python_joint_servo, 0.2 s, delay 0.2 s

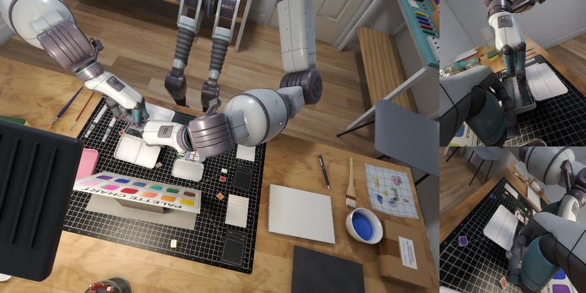R joints 67 49 -54 118 70 -58 -36, 615 -81 54, 23 4 -97, 8 100 6, 0, tips 25 50 132, 29 66 135, 9 54 84. L joints 66 30 -40 97 82 -82 -39, 652 36 53, -17 -10 -98, -9 99 -9, 0, tips 24 -49 133, 28 -66 135, 9 -55 82. Torso joints 420. Base. Camera 948 177 654, -49 5 -87, -21 96 17
right.servo_j([1.175, 0.852, -0.935, 2.052, 1.229, -1.005, -0.634])
right.gripper.move(0.000)
right.move_thumb(0.025, 0.050, 0.132)
right.move_index(0.029, 0.066, 0.135)
right.move_middle(0.009, 0.054, 0.084)
left.servo_j([1.149, 0.522, -0.690, 1.700, 1.428, -1.436, -0.675])
left.gripper.move(0.000)
left.move_thumb(0.024, -0.049, 0.133)
left.move_index(0.028, -0.066, 0.135)
left.move_middle(0.009, -0.055, 0.082)
torso.move(0.420)
base.move(0.000, 0.000, 0.000)

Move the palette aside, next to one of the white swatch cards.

right.servo_j([1.214, 0.718, -0.971, 2.046, 1.143, -1.068, -0.507])
right.move_thumb(0.025, 0.058, 0.127)
right.move_index(0.030, 0.055, 0.129)
right.move_middle(0.009, 0.055, 0.079)
left.servo_j([1.132, 0.620, -0.629, 1.705, 1.519, -1.496, -0.724])
left.move_thumb(0.025, -0.059, 0.127)
left.move_index(0.030, -0.057, 0.130)
left.move_middle(0.009, -0.056, 0.079)
